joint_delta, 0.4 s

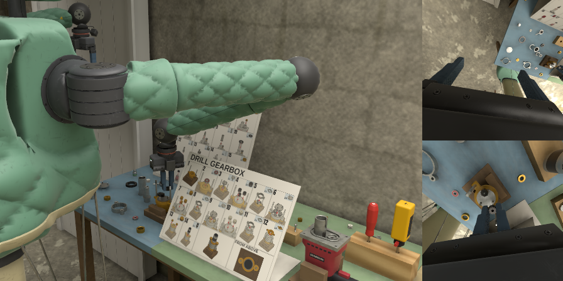R joints 92 30 -121 126 72 -65 41, 530 -38 119, 0 0 -100, 85 -53 0, 15. L joints 99 77 -84 117 -82 102 -141, 625 477 479, 0 0 -100, -3 -100 0, 110. Torso joints 745. Base. Camera -545 -954 762, 78 53 -32, 57 -82 1

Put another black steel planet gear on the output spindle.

R496499498497496501500485 B500500500
